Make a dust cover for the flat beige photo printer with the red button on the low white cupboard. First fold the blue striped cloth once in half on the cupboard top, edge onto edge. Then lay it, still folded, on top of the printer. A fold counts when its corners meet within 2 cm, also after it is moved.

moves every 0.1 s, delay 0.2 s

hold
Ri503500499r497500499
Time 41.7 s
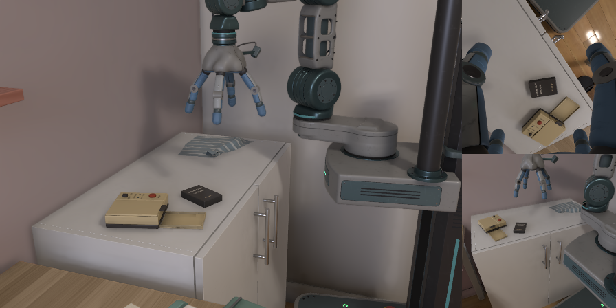C519 R496565544500600500482500402160t500407658i593500658m500593658r407500658e557492581

Ri511500495r489500495
Ri518500490r482500490
Ri521500487r479500487
hold
Ri512500491r488500491
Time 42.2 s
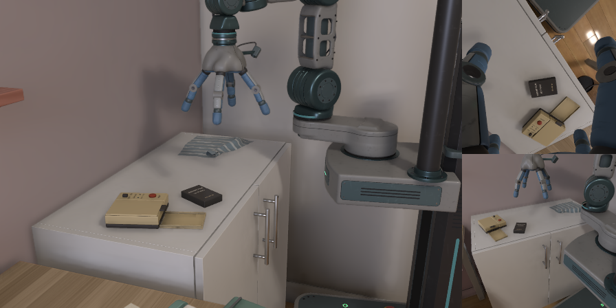C519 R496565544500600500482500402160t500407658i606500651m500593658r394500651e557492581

Ri509500493r491500493
hold
Rt500501500i504500496m500499500r496500496
R500503507500498500500t500512500m500488500
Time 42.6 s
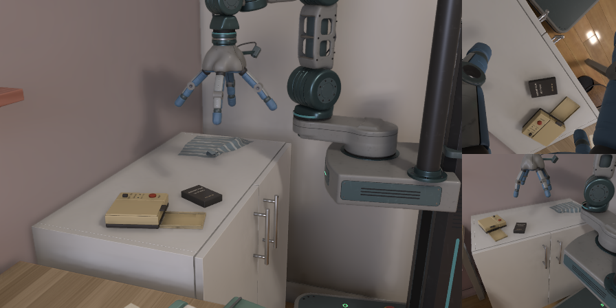C519 R496565544500600500482500402160t500407658i621500640m500593658r379500640e557492581

R501507518500496500500i501500499r499500499
R502511529500493500500t500511499m500489499
R502515538500491500500t500511499m500490499
R502517543500490500500t500512500m500489500
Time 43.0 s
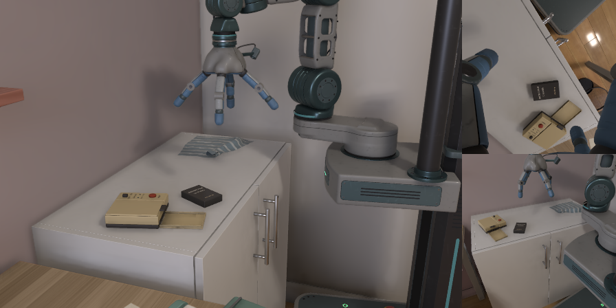C519 R496567549500600500486500401145t500418658i624500638m500583658r376500638e558492582

R502518546500489500500t500512500m500488500
R503519547500489500500t500513500m500488500
R502519548500489500500t500512500m500488500
R502519548501489501500t500512500m500488500
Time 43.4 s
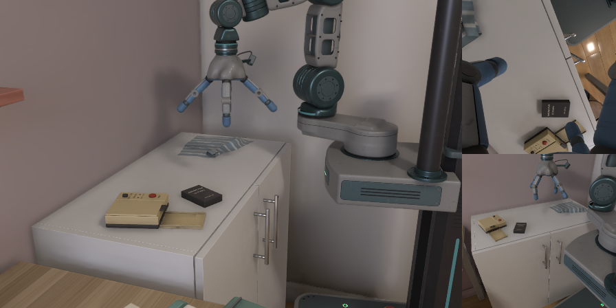C519 R497574567500600499502499400118t500432657i624500638m500570658r376500638e563492588

R502519547501489501500t500512500m500488500
R503519547501489500500t500512500m500488500
R502519547500489500500t500512500m500488500
R502519547500488501500t500512500m500488500
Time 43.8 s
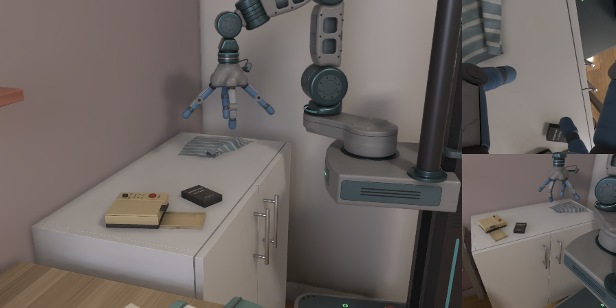C519 R498582588500600499518499402088t500448657i624500638m500556658r376500638e565492593

R502518547501488501500t500512500m500488500
R503517545501489500500t500512500m500488500
R502517542501490500500t500512500m500487500
R502515536501492500500t500512500m500487500
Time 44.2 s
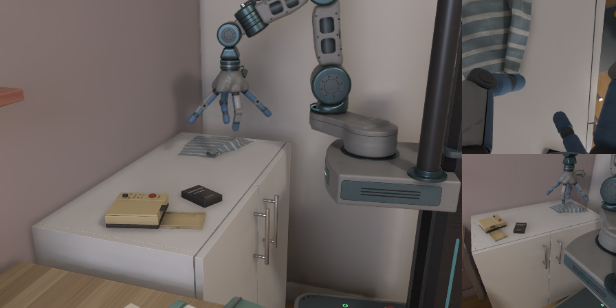C519 R499590608500600499535499406059t500463658i624500638m500542658r376500638e563493599

R501511529501494501500t500512500m500487500
R501506518500496501500t500511500m500487500
R501503507t500506500m500488500
Rt500504500m500494500
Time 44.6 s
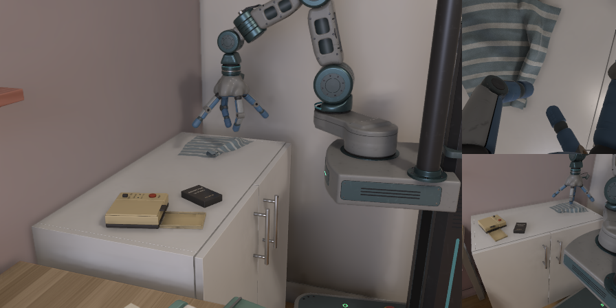C519 R499596622500600500546500411029t500478658i624500638m500526658r376500638e559494604

R500500499501500500500t500502499m500498499
Rt500505498i498500502m500494497r502500502
Rt500500499i501500500m500498500r499500500
R498505496499500499500t500499501
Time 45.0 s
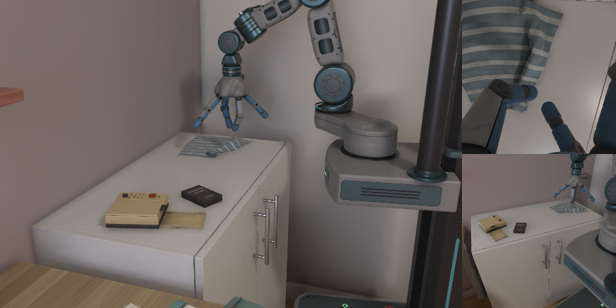C519 R500597623500600500546500411015t500484657i624500638m500518657r376500638e559494605

R496513492497500498500i501500499r499500499
R494521489496500498500
R494526489495500498500
R496526491496500498500
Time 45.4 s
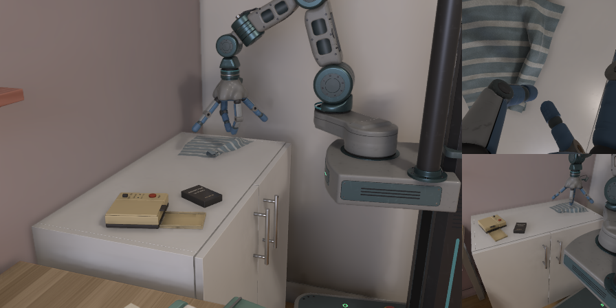C519 R499600621502600497546497411013t500484658i624500638m500517658r376500638e556495606

R498523496497500499500
R500519498
R501516500499500500500
R500512500
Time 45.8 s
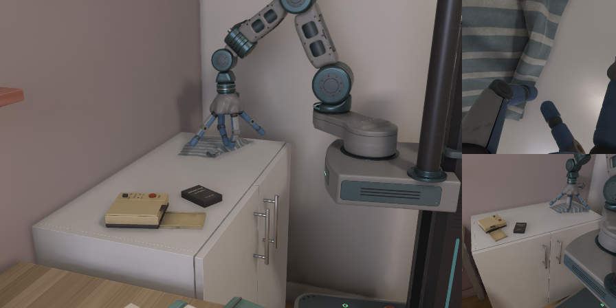C519 R497611618504600492546491412013t500484658i624500638m500517658r376500638e548498608

R500510500
R500506500
hold
Rt500497501
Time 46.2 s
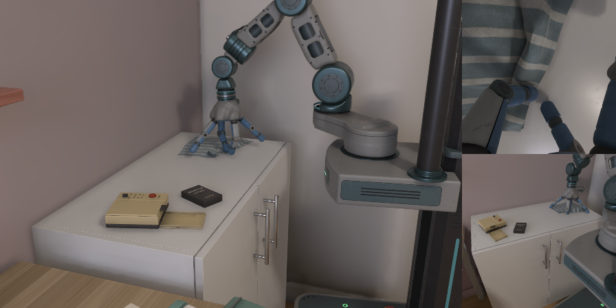C519 R497615618504600492546491412011t500486657i624500638m500517658r376500638e544500609

R501503499
Rt500496502
R504503499t500496502
R508503498t500495503
R513503496
R516503496t500494503
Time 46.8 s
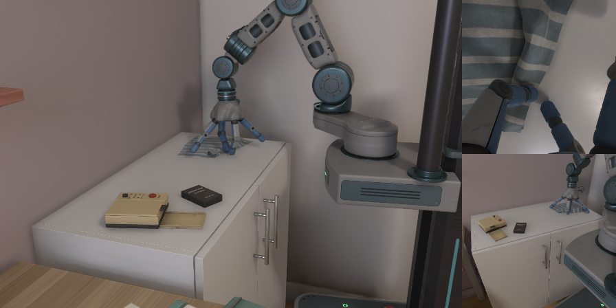C519 R498615618504600492546491412011t500486656i624500638m500517658r376500638e544500609

R519504495
R522504495
R524504494t500495502
R524504494t500495502
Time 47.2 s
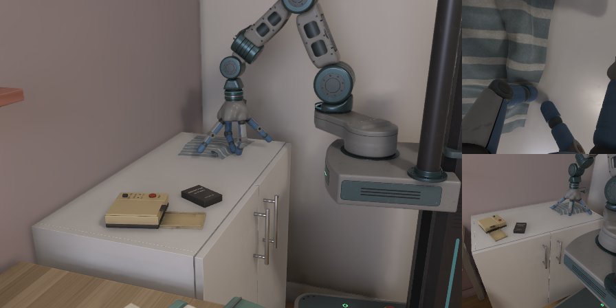C519 R504615616503600492546492412013t500485657i624500638m500517658r376500638e549498608

R521504495
R518504495
R513504497
hold
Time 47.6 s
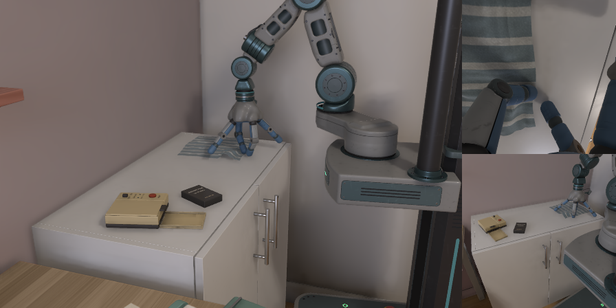C519 R512615614503600492546492412014t500484657i624500638m500517658r376500638e555496607

R503504499
Rt500495503
hold
R502499498
R501493497
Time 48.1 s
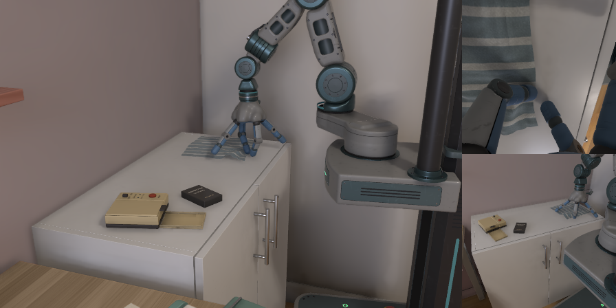C519 R514615613503600492546492412014t500484657i624500638m500517658r376500638e557495607

R497490491
R493490482t500502499
R491493475t500504498
R491497473t500504498
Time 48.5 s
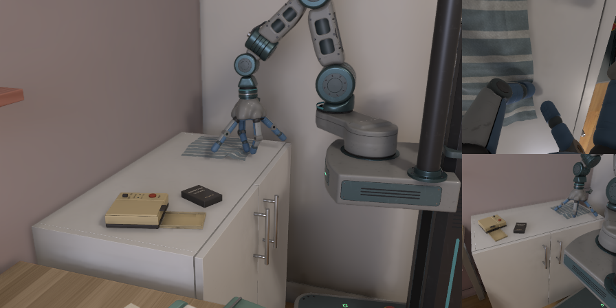C519 R514612611504600492546491412018t500479660i624500638m500517658r376500638e559495606

R492503478
R494509485
R497512492
R499511496
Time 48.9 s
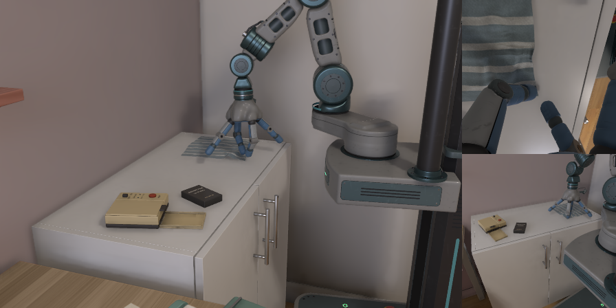C519 R510612601504600492546491412014t500483658i624500638m500517658r376500638e557494601

R500507498
R501504499
R503503499
R506503497e504501503
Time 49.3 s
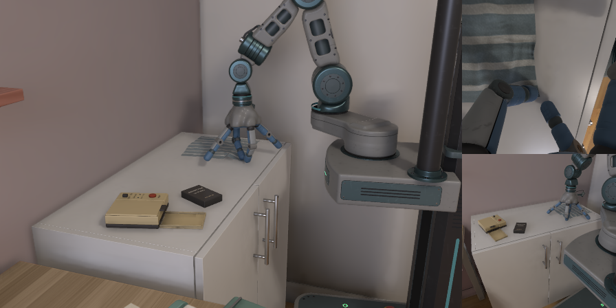C519 R509615599504600492546491412012t500485657i624500638m500517658r376500638e553495601

R508502497t500497502e506501504
R509502497e506501503
R507501498t500496502
R504498499
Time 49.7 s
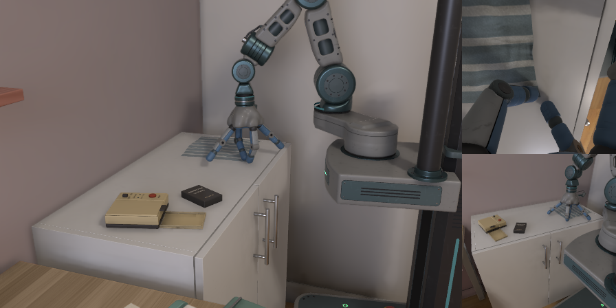C519 R511615598504600492546491412012t500486657i624500638m500517658r376500638e555495601

R502491500t500496502
R500481500
R500482500t500501500
R500491500t500502499
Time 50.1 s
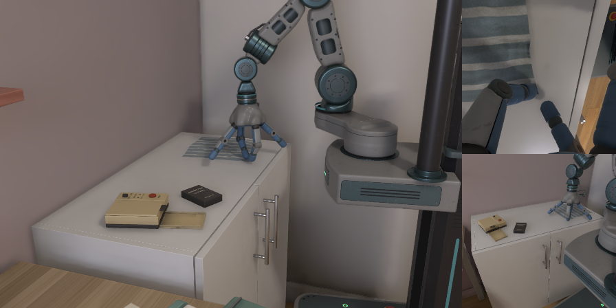C519 R513613598504600492546491412015t500482659i624500638m500517658r376500638e558495602

hold
hold
R500500501500501500500
R498497510500504500500t500488500m500512500
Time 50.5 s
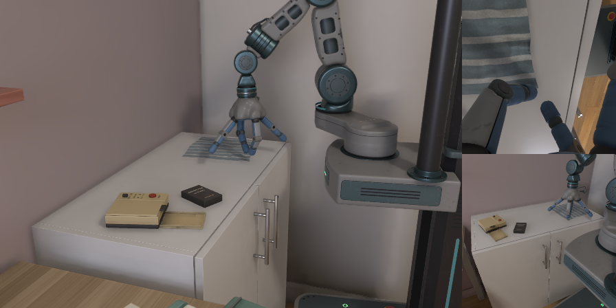C519 R513609598504600492546491412014t500483658i624500638m500517658r376500638e562494601

R495494521501508500500t500483500m500519500
R493492531502511500500t500483500
R491490537502514500500
R490489541502516500500
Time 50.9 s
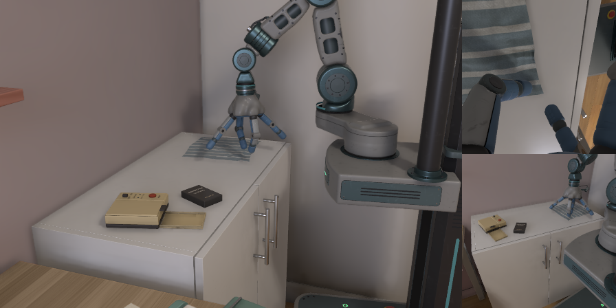C519 R512608602504600492541491409033t500474658i624500638m500526658r376500638e562494602

R490489543502516500500
R490488544503516500500
R489488544503516501500
R489488544503517501500
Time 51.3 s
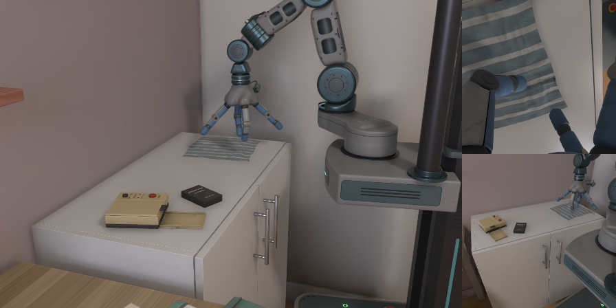C519 R507602621502600494517494402052t500464658i624500638m500535658r376500638e561495607

R490489543503517500500
R491489540503515500500
R491490536502513500500
R493492530502511500500
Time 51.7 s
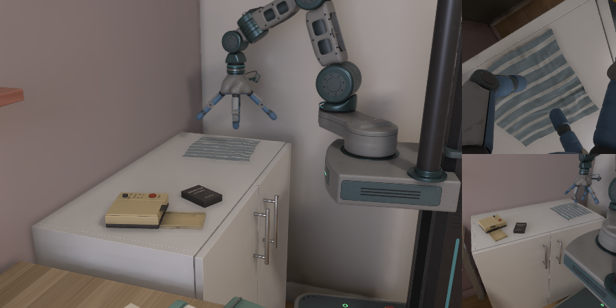C519 R503597640501600497493498400052t500464658i624500638m500535658r376500638e558496612

R494494523502509501500
R497496513501505501500
hold
hold
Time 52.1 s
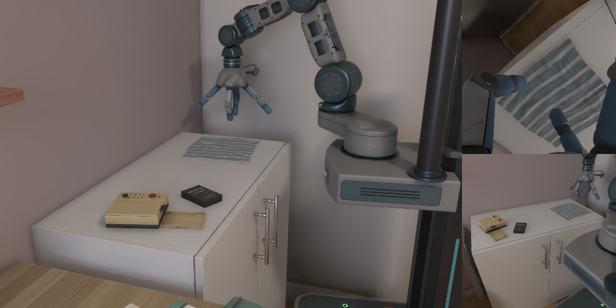C519 R500594652500600500477500403052t500464658i624500638m500535658r376500638e555498616

hold
hold
R497510499
R494521498
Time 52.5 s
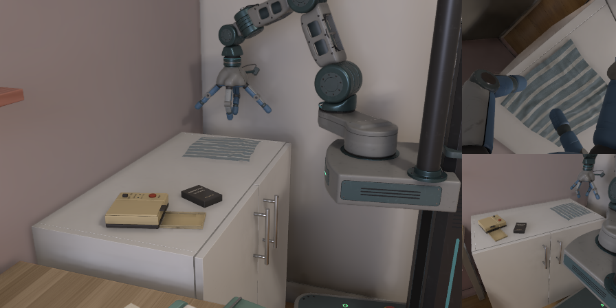C519 R500594652500600500477500403052t500464658i624500638m500535658r376500638e555498617

R493529498
R495530499
R497528499
R498524499
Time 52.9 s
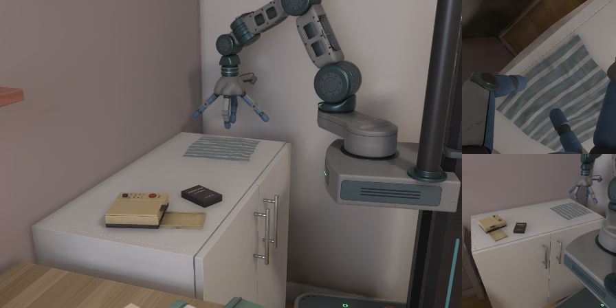C519 R498603652500600499477499403052t500464658i624500638m500535658r376500638e551500619

R499519499
R500515500
R501511500
R500509500
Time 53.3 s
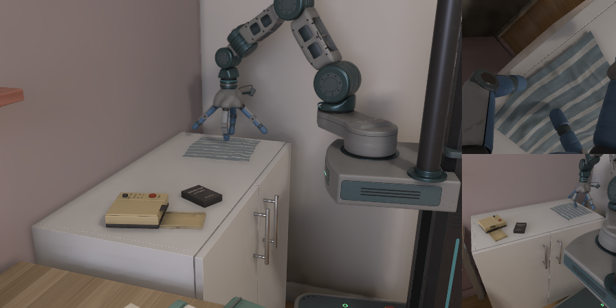C519 R497613651500600499477499403052t500464658i624500638m500535658r376500638e546504621

R500505500
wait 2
R500502499t500505500m500495500
R499503497
R499503495t500506500m500495500
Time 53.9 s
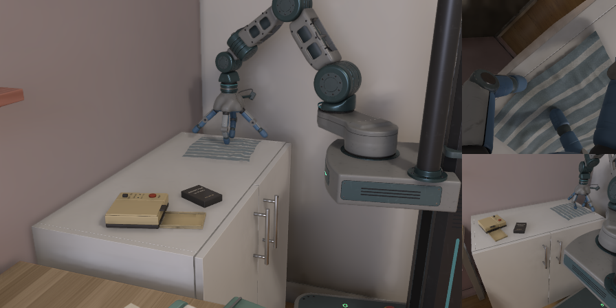C519 R497615651500600500477500403052t500464658i624500638m500535658r376500638e545505622

R499503495t500506500m500495500
R499503495t500506500m500495500
R499503495t500506500m500495500
R499503495t500506500m500495500
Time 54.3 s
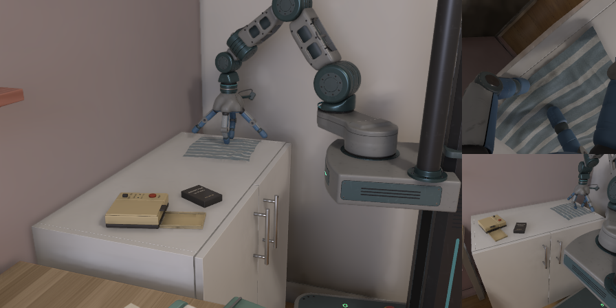C519 R497615650500600500477500403039t500470658i624500638m500529657r376500638e545505621

R499503495t500506500m500495500
R499503495t500506500m500495500
R500503495t500506500m500495500
R500503495t500506500m500495500
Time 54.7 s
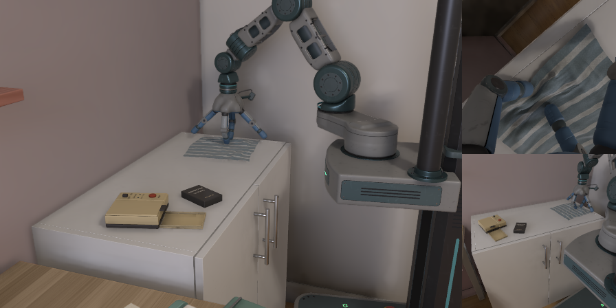C519 R496615649500600501477500403027t500477658i624500638m500523657r376500638e544504620

R499503495t500506500m500495500
R499503495t500506500m500495500
R499503495t500505500m500495500
R500503495t500505500m500495500
